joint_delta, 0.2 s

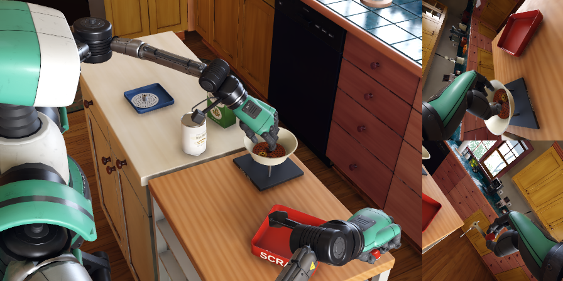R joints 80 72 -71 110 62 -38 14, 594 -253 197, 44 0 -90, 78 50 38, 10, tips 15 33 124, 24 58 125, 7 57 125, -10 43 56, -22 41 51. L joints 89 62 -89 107 69 -46 -12, 564 200 108, 34 22 -91, -55 84 0, 21, tips 15 -22 124, 15 -72 125, 6 -44 75, -10 -40 66, -21 -39 60. Torso joints 265. Base. Camera 136 -771 922, 23 76 -61, 96 -29 0

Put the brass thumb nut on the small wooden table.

R500500500500500500500490t504527489i496485494m499487493r500500500l500500500 L481497493500462518523497t500499500i500501500m500500499r500501499l500500499 B500500500
